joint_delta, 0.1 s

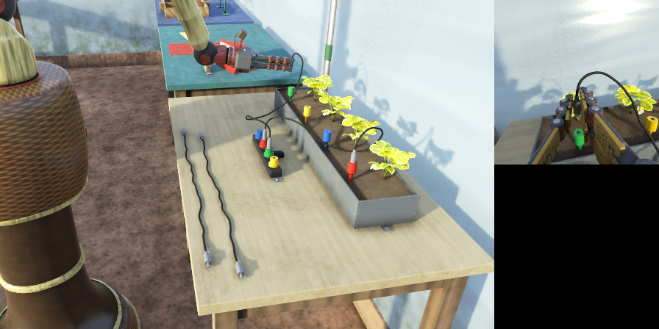R joints -5 54 24 79 -142 64 -12, 886 -76 210, 87 -48 -12, -48 -87 -3, 12. Torso joints 361. Base. Camera -36 -1260 670, 47 73 -50, 84 -54 2

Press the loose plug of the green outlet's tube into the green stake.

R509535505474464520499488 B500500500
